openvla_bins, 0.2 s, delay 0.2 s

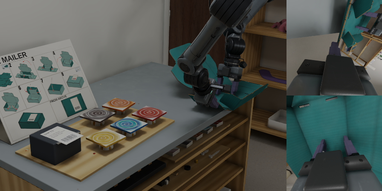R 357 -9 1938, -16 97 16, -79 -23 57, 59. L 269 33 1695, 42 48 77, 45 -85 28, 0. Base. Camera 1548, 1 -93 -36

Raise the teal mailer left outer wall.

128 128 128 128 128 128 161 139 106 142 119 125 134 0 128 128 128
